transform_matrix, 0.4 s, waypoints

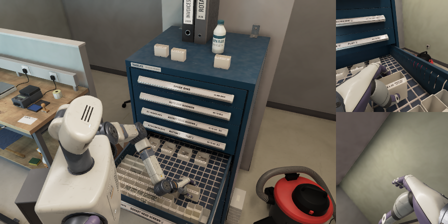R 244 -395 1001, 71 71 -6, 70 -67 25, 96, tips 15 -12 123, 21 106 124, 4 106 125, -13 107 122, -28 104 102. L 470 293 93, 54 -11 -83, -54 -81 -24, 37, tips 15 -19 124, 21 -72 125, 4 -69 125, -13 -67 122, -28 -90 109. Base. Camera 294 -518 1277, 5 80 -60, 100 -7 -2
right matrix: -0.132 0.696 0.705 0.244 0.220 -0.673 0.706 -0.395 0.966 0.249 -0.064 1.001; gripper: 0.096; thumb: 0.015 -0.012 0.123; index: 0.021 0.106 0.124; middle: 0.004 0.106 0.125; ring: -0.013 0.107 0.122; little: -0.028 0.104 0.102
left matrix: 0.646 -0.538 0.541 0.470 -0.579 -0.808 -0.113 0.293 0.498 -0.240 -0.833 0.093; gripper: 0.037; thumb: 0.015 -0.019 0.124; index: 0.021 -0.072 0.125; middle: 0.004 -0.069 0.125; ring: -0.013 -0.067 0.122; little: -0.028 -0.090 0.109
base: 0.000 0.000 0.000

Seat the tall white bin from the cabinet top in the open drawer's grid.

left matrix: 0.644 -0.538 0.545 0.472 -0.575 -0.810 -0.119 0.293 0.505 -0.236 -0.830 0.078; gripper: 0.023; thumb: 0.014 -0.038 0.120; index: 0.021 -0.062 0.123; middle: 0.004 -0.065 0.123; ring: -0.012 -0.064 0.121
